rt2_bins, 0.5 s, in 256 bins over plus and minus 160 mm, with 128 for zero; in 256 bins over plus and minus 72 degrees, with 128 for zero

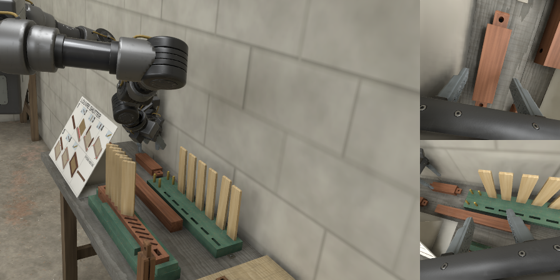R 507 -3 285, 54 45 -71, 63 -78 -1, 56. L 583 418 87, 3 -17 -98, -97 -23 1, 72. Base. Camera 214 -1238 790, 34 87 -35, 94 -33 10

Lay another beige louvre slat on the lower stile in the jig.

0 190 184 96 128 128 99 126 128 128 128 128 128 128 88 128 128 128
